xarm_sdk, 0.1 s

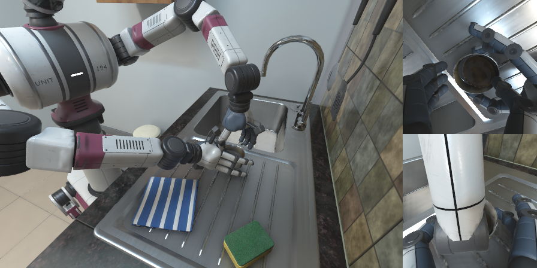R 629 231 942, 34 85 -41, 93 -37 0, 77, tips 0 -49 145, 23 78 145, 0 46 146, -23 78 145. L 632 243 968, 1 3 -100, -34 -94 -3, 77, tips 0 48 145, 23 -46 146, 0 -47 146, -23 -47 146. Camera 857 -210 1375, -51 63 -58, 77 63 0
right.set_servo_cartesian([628.8, 230.6, 941.9, 179.9, -65.8, 68.3])
right.set_gripper_position(519)
right.move_thumb(0.0, -48.6, 144.8)
right.move_index(23.0, 78.1, 145.0)
right.move_middle(0.0, 46.0, 146.5)
right.move_ring(-23.0, 78.1, 145.1)
left.set_servo_cartesian([632.1, 243.2, 968.5, -178.2, -0.1, -20.1])
left.set_gripper_position(520)
left.move_thumb(0.0, 48.0, 145.3)
left.move_index(23.0, -46.4, 146.5)
left.move_middle(0.0, -46.8, 146.5)
left.move_ring(-23.0, -46.6, 146.3)

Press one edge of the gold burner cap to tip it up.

right.set_servo_cartesian([628.7, 230.7, 942.3, 179.9, -65.8, 68.3])
right.set_gripper_position(420)
right.move_thumb(0.0, -20.1, 141.0)
right.move_index(23.0, 78.6, 144.9)
right.move_middle(0.0, 1.9, 135.5)
right.move_ring(-23.0, 78.6, 144.9)
left.set_servo_cartesian([631.6, 242.1, 963.6, -177.9, -0.2, -20.1])
left.set_gripper_position(521)
left.move_thumb(0.0, 47.9, 145.2)
left.move_index(23.0, -46.7, 146.3)
left.move_middle(0.0, -47.0, 146.2)
left.move_ring(-23.0, -45.9, 146.5)
